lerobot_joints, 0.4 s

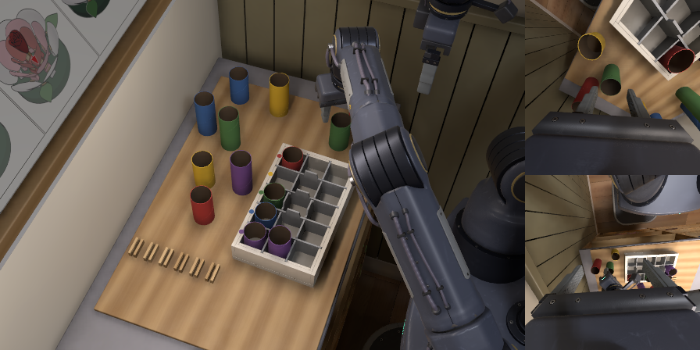R joints -16 -19 -1 104 -20 99 13, 259 -274 331, 0 1 -100, 1 100 1, 110. L joints -48 70 17 53 -29 68 9, 410 -297 112, 8 -14 -99, 85 52 0, 53. Torso joints 500. Base. Camera 235 605 1183, 21 -54 -82, -94 -34 -1
{"right_j1.pos": -15.6, "right_j2.pos": -18.6, "right_j3.pos": -0.6, "right_j4.pos": 103.6, "right_j5.pos": -19.7, "right_j6.pos": 99.4, "right_j7.pos": 12.9, "right_grip.pos": 100, "left_j1.pos": -48.2, "left_j2.pos": 70.2, "left_j3.pos": 17.1, "left_j4.pos": 52.6, "left_j5.pos": -29.0, "left_j6.pos": 68.1, "left_j7.pos": 9.2, "left_grip.pos": 49, "t1.pos": 499.7, "forward.pos": 0.0, "left.pos": 0.0, "turn_left.pos": 0.0}

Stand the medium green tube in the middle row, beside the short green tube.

{"right_j1.pos": -15.5, "right_j2.pos": -18.5, "right_j3.pos": -0.6, "right_j4.pos": 103.5, "right_j5.pos": -19.8, "right_j6.pos": 99.4, "right_j7.pos": 12.9, "right_grip.pos": 100, "left_j1.pos": -48.7, "left_j2.pos": 70.8, "left_j3.pos": 17.1, "left_j4.pos": 51.6, "left_j5.pos": -28.9, "left_j6.pos": 69.0, "left_j7.pos": 9.2, "left_grip.pos": 49, "t1.pos": 499.7, "forward.pos": 0.1, "left.pos": 0.0, "turn_left.pos": 0.0}
